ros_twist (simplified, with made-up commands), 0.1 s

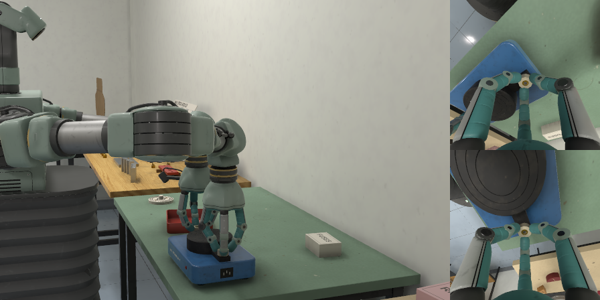R 472 -266 79, 0 0 -100, 70 -71 0, 19, tips 0 -18 146, 14 9 146, -15 8 146. L 459 -82 78, -1 0 -100, 8 100 0, 18, tips 0 17 146, 15 -7 146, -15 -10 146. Base. Camera 114 -1424 489, 29 94 -16, 96 -30 0

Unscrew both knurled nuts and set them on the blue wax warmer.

right_twist: {linear: {x: 0.000, y: 0.000, z: 0.000}, angular: {x: 0.01, y: -0.01, z: 2.18}}
right_gripper: {position: 0.004}
right_thumb: {thumb_x: 0.000, thumb_y: 0.000, thumb_z: 0.000}
right_index: {index_x: 0.000, index_y: 0.000, index_z: 0.000}
right_middle: {middle_x: 0.000, middle_y: 0.000, middle_z: 0.000}
left_twist: {linear: {x: 0.001, y: -0.001, z: 0.003}, angular: {x: 0.00, y: -0.05, z: 2.21}}
left_gripper: {position: 0.004}
left_thumb: {thumb_x: 0.000, thumb_y: 0.000, thumb_z: 0.000}
left_index: {index_x: 0.000, index_y: 0.000, index_z: 0.000}
left_middle: {middle_x: 0.000, middle_y: 0.000, middle_z: 0.000}
cmd_vel: {linear: {x: 0.000, y: 0.000}, angular: {z: 0.00}}
